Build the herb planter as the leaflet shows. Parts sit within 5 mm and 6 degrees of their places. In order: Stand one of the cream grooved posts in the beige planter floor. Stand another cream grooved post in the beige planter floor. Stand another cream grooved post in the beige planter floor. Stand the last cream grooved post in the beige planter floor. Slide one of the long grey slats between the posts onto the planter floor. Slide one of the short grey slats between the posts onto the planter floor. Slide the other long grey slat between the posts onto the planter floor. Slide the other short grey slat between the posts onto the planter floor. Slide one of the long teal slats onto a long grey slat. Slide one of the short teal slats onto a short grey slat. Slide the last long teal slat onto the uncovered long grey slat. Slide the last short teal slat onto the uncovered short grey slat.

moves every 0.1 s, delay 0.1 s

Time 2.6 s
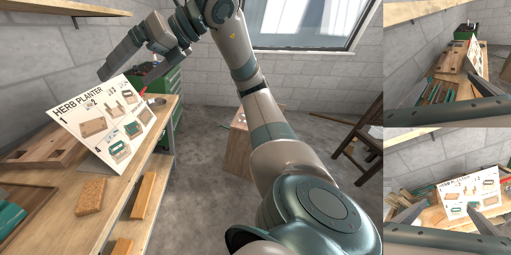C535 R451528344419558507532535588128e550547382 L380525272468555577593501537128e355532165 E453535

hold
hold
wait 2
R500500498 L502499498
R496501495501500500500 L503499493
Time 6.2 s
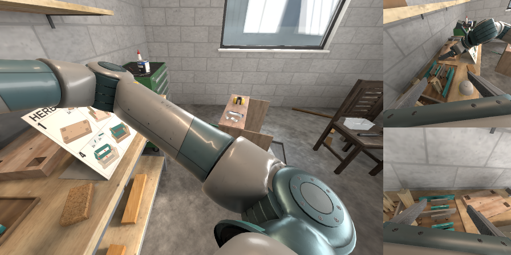C535 R366546278422559523528500596128e453529337 L394525216466555576591501540128e381544114 E451535

hold
L502498501
hold
hold
L502499500 B500498504
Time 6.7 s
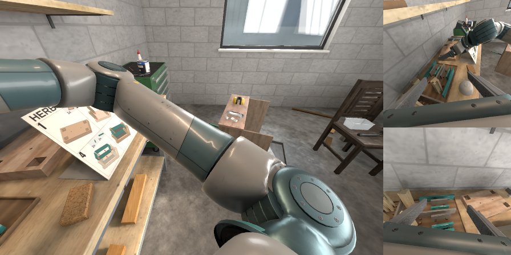C535 R366546278422559523528500596128e453529337 L394525216466555576592501540128e380544115 E451535

B499495510
B499492517
L503498500500500501500 B498489524
B498485531
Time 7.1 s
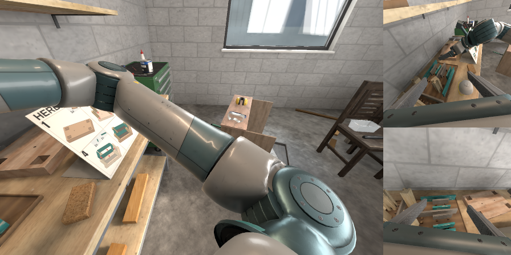C535 R366546278422559523528500596128e452529337 L394525216466555576592501540128e382544114 E451535

B498481538
B498478544
L503499501 B498476551
B497473556
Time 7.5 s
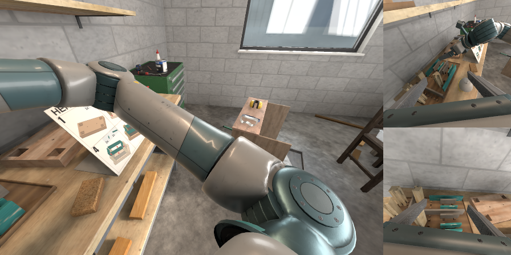C535 R366546278422559523528500596128e451529337 L394525216465555576592502540128e384544113 E451535

L502499500 B497471562
R502499500 B497468567
B498466571
B497464575
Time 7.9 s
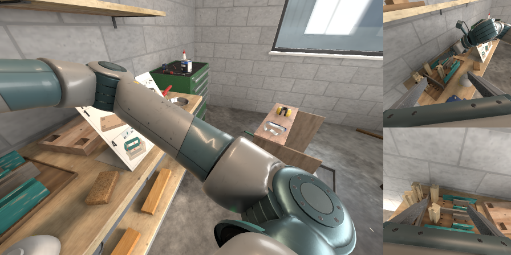C535 R366546278422559523528500596128e451529337 L394525216465555576591502540128e385544113 E451535

B497463578
B497461581
B497460583
B497459585
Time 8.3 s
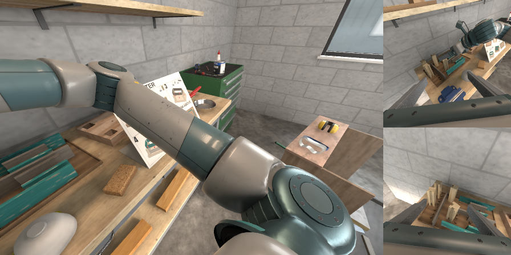C535 R366546278422559523528500596128e451529337 L394525216465555576591502540128e386544112 E451535

B497459586
B497458587
B497459586
B498459585
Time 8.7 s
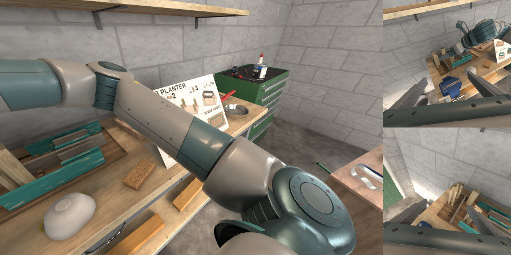C535 R366546278422559523528500596128e451529336 L394525216465555576591502540128e386544112 E451535

B498460584
B497461582
B497462579
B497464576
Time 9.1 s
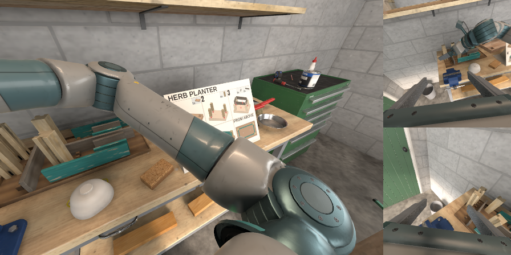C535 R366546278422559523528500596128e451529336 L394525216465555576591502540128e385544112 E451535

B497465572
B497468568
B497470563
B498473558
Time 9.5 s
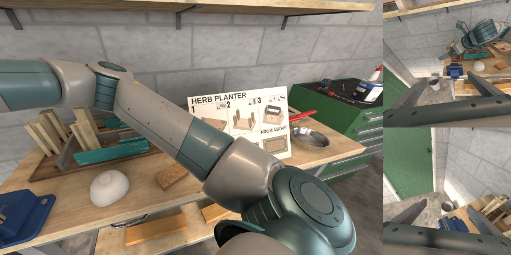C535 R366546278422559523528500596128e451529336 L394524216465555576591502540128e384544113 E451535

B498475552
B498478546
B497481540
B498484533
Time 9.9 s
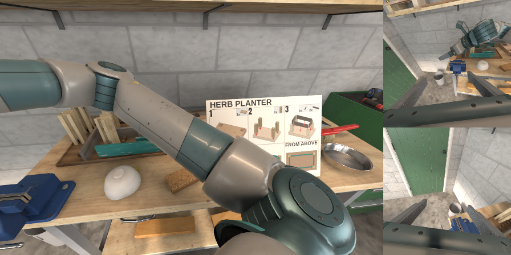C535 R366546278422559523528500596128e451529336 L394525216465555576591502540128e383544113 E451535

B498487526
B499491519
B499494512
hold
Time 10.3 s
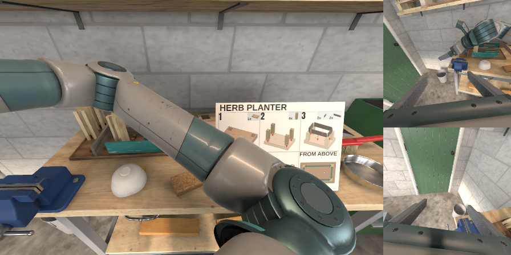C535 R366546278422559523528500596128e452529337 L394524216465555576591502540128e381544114 E451535

hold
hold
R502497500 L502497500
R502493500e499495500 L502492500e501495499
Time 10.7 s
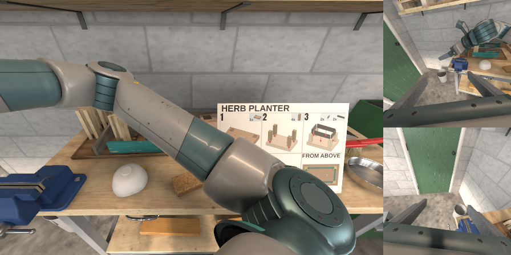C535 R366546278422559523528500596128e453529337 L394525216465555576591502540128e381544115 E451535

R502485500e499487499 L502485501e502488498
R502478500e499480499 L502478501e502481498
R502472500e500475499 L503472500e499476502
R502470500e500474499 L503470500e497475503
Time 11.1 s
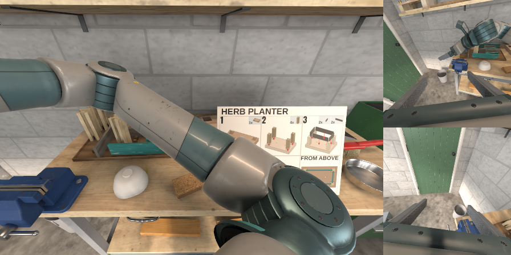C535 R366546278422559523528500596128e453528337 L394524216465555576592502540128e380542115 E451535

R502472500e499475499 L502472500e498476502
R502472501e499475499 L501473500e500476500
R501473500e499475499 L501473500e501476498
R501473500e499475499 L502473500e502476498
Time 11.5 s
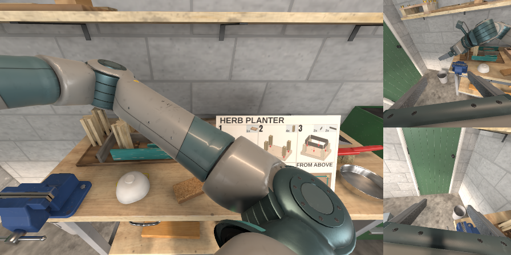C535 R366545278422559523528500596128e453527336 L394523216465555576591502540128e379542116 E451535

R502474500e499476499 L503474500e501476498
R502473500e499475499 L503473500e501476498
R502473500e499475500 L502474501e502476497
R502473500e499474499 L502473501e502475497
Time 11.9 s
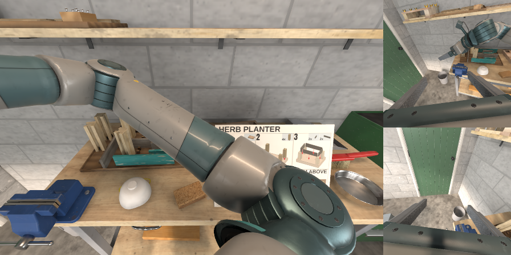C535 R366545278422559523528500596128e453527336 L394523216465555576591502540128e379542116 E451535

R502472500e499474499 L502473500e502475497
R502473500e499474500 L502473500e503475497
R502476500e499476500 L502477500e506478493
R502483500e499483500 L502482500e507484492
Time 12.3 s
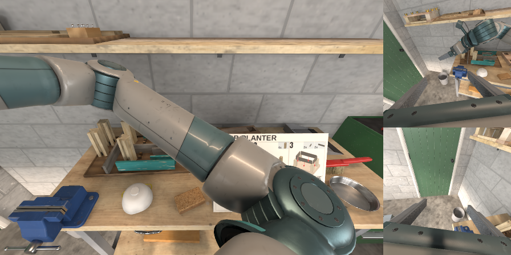C535 R366545278422559523528500596128e453528337 L394523216465555576592502540128e380542116 E451535

Re499491500
hold
hold
hold
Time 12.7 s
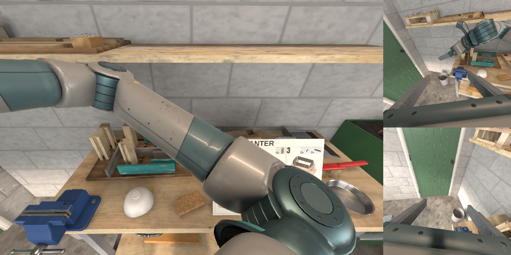C535 R366547278422559523528500596128e453529337 L394525216465555576591502540128e381544114 E451535

hold
hold
R503500506500500500460
R505503513500500500460
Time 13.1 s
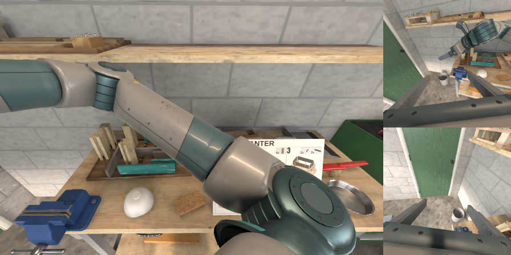C535 R366547278422559523528500596123e453529337 L394525216465555576591502540128e381544114 E451535

R508512525500500500461
R512520536
R515528545
R517531550
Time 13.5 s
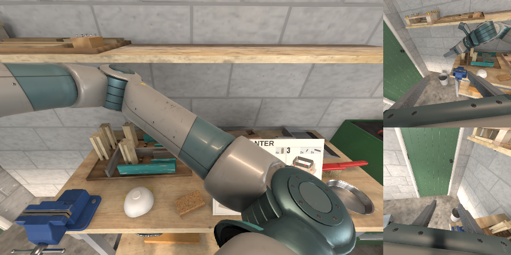C535 R369552287422559523528500596068e459536347 L394525216465555576592502540128e381544114 E451535

R519533551
R520532551500500498500
R522532551499501496500
R523531551498501494500
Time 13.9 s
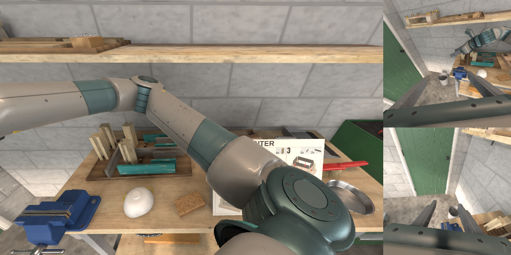C535 R375564305423560523528500596068e472546361 L394525216465555576592502540128e381544114 E451535

R525531551498501493500e543520532
R527530552498501493500e544518529
R529528552498501493500e547515527 Le498501502
R531525551498501493500
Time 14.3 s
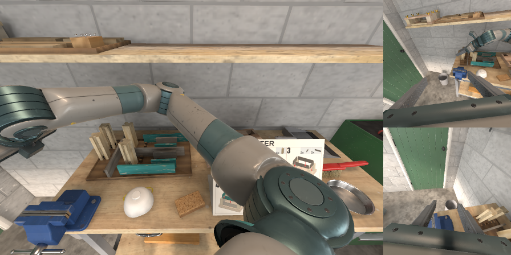C535 R383575323428566522529500596068e487553372 L394525215465555576592502540128e382544113 E451535

R533523551498500493500
R535521551498500493500
R538520551498501493500
R539519549497501492500
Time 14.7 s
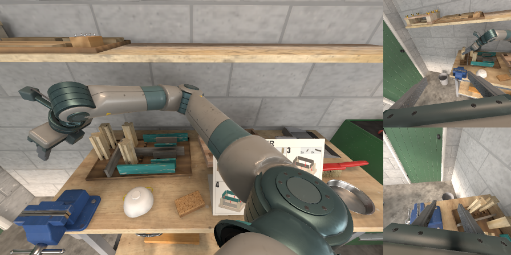C535 R394583341434573520529500596068e506557379 L394524215465555576592502540128e381544114 E451535

R541517549497501492500e549504512
R541517548498501493500e550503510
R542518547498501494500e551503508
R541519546498501494500
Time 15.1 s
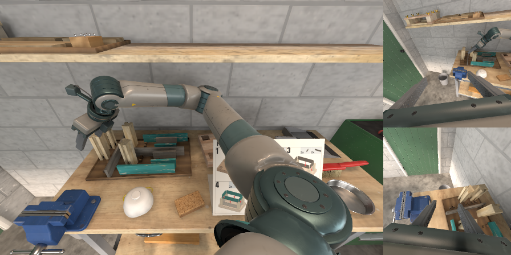C535 R408590359441579519530500595068e524559383 L394524215465555576592502540128e381544113 E451535

R539521545
R534523542
R527524534500500499500
R518521526
